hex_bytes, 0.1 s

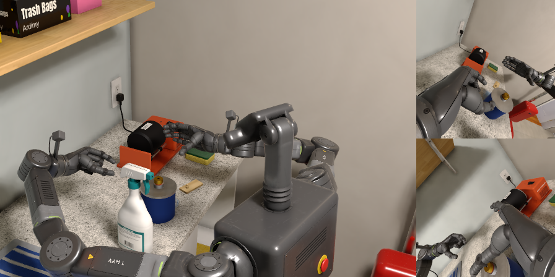R -76 733 1321, -93 13 -35, -36 1 93, 96, tips 14 -33 109, 21 126 110, 4 127 111, -12 127 108, -30 123 87. L -239 771 1219, 91 41 9, 10 0 -99, 29, tips 15 -16 124, 15 -77 125, 6 -43 74, -10 -40 66, -22 -39 59. Base. Camera 1831, 3 48 88, 100 -5 0

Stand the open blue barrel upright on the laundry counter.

81081F7EC800800800000800800800800800800800800800800800800800800800800800800800800800B32800800800800800800800800800800800800800800800800800800
